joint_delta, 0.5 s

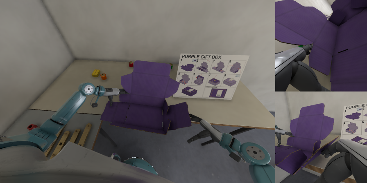R joints -6 35 -1 112 93 -54 -16, 378 -174 840, -13 76 -64, 91 35 23, 96, tips 15 -12 123, 21 105 124, 5 106 126. L joints 9 35 -3 105 67 -62 -41, 466 259 804, 15 -16 -98, -66 72 -22, 96, tips 24 17 120, 34 -144 96, 4 -154 102. Torso joints 284. Base. Head 17 50. Camera 150 22 1335, 61 19 -77, 30 -96 0

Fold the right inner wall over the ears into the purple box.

R327357473650284726578500t500500500i500501500m500499500 L488492503481522520454500t497494503i502500499m500501501 B500500500
